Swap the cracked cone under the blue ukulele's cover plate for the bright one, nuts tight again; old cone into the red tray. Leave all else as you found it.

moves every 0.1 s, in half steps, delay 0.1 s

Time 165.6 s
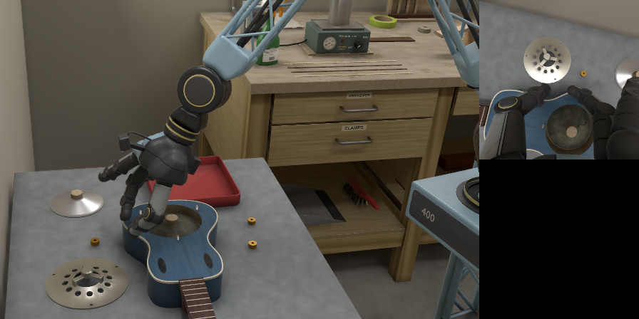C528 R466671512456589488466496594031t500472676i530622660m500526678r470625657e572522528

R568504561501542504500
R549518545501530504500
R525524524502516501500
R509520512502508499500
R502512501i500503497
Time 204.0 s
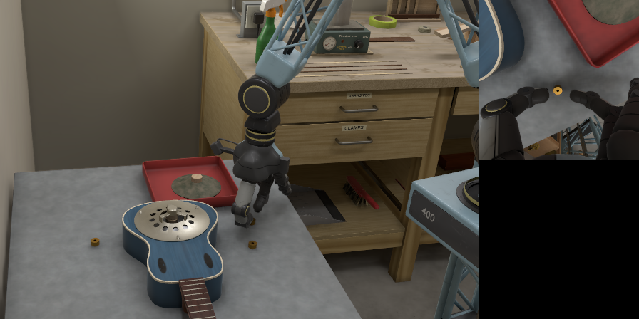C528 R522692549500600500542501591033t500471658i530625657m500528660r470623659e574521528

Rt500499500i500501500m500498500r500502498
Rt500498500m500500501
Rt500501500i500498502m500497500r500501499
Rt500501500i500499500m500499500r500503497
Rm500498499r500503497
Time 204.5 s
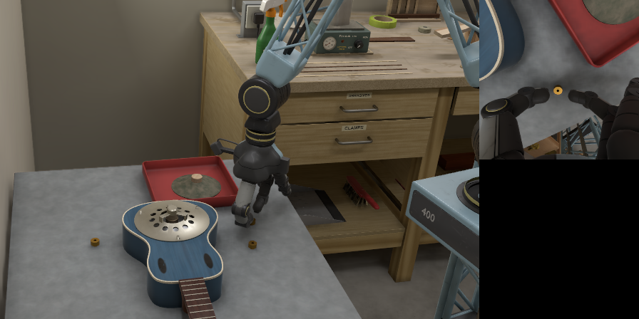C528 R522692549500600500542501591030t500472657i530624658m500525660r470621660e574521528

Rt500503499i500499501m500495498r500501499
Rt500500501i500504497m500499500r500503497
Rt500502499i500503497m500497499r500502498
Rt500500501i500504496m500502502r500505496
Ri500504496
Ri500503497m500502501
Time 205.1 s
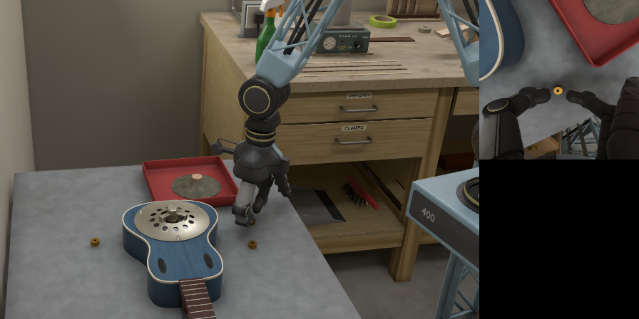C528 R522692549500600500542501591025t500474657i530620661m500522659r470621661e574521528

hold
R500502500
R498506499i500503497
R497508497i500503497
R498510499i500503497
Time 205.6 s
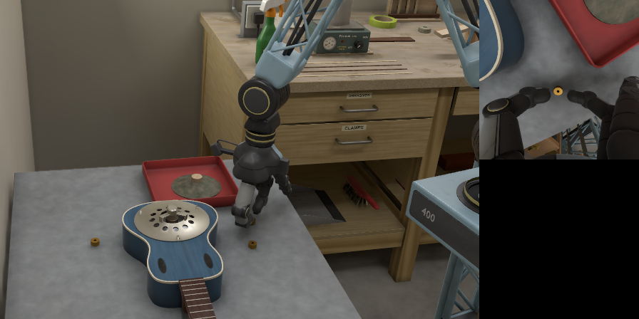C528 R522693549500600500542501591027t500473658i530619662m500524660r470625657e573521528

R500510500i500503497
R500512500i500503497
R500512500
R500512500i500505496
R500498500i500507494
